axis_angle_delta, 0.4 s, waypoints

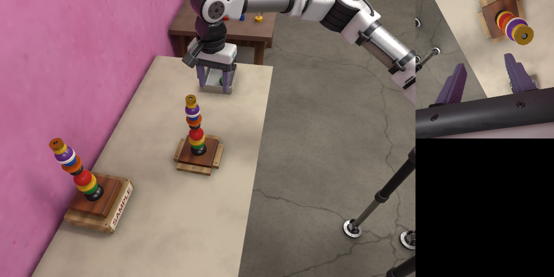R 807 -27 1085, 1 0 -100, 98 -18 1, 56. Base. Camera 665 562 1612, 18 -60 -78, -98 -20 -7

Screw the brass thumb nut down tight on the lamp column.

position: -1.6 0.1 0.2; rotation: 0.40 0.91 -0.06 0.4
base: 0.0 0.0 0.0
